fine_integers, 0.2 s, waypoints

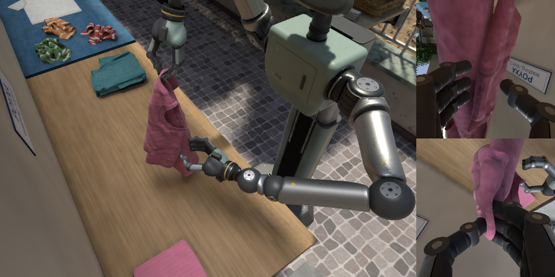R 585 -90 1386, 36 9 -93, -63 76 -17, 0, tips 0 -5 142, 23 11 147, 0 11 146, -23 11 147. L 579 13 1121, 38 -92 -10, 92 38 -1, 36, tips 0 28 145, 23 -26 147, 0 -26 147, -23 -26 147. Base. Camera 842 546 1898, -34 -54 -77, -84 55 -1
58536,-9008,138633,-9814,25779,-630,0,0,-546,14196,2303,1103,14674,0,1082,14555,-2303,1145,14660,57892,1341,112085,9695,14606,-8824,3580,0,2778,14485,2303,-2623,14697,0,-2572,14696,-2303,-2599,14698,0,0,0

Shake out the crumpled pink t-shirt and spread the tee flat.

58533,-8989,138641,-9812,25777,-628,0,0,356,13726,2303,1130,14684,0,-372,13863,-2303,1109,14646,58133,524,111996,9697,14606,-8826,3588,0,2746,14529,2303,-2632,14717,0,-2614,14720,-2303,-2641,14722,0,-1,2
